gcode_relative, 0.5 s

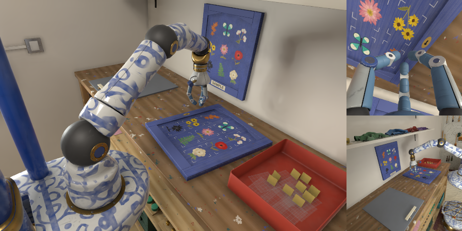R 613 194 101, -1 -10 -100, 13 99 -10, 17, tips 0 -17 146, 14 8 147, -14 8 146. Base. Camera -29 -462 593, 51 68 -53, 81 -59 3

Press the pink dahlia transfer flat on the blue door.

G91 G1 X-82.4 Y-9.5 Z70.4 A4.1 B-0.7 C-8.6 S70.2
M100 (thumb) 0.0 -19.7 0.1
M100 (index) 17.2 10.0 -0.1
M100 (middle) -17.3 10.2 -0.1
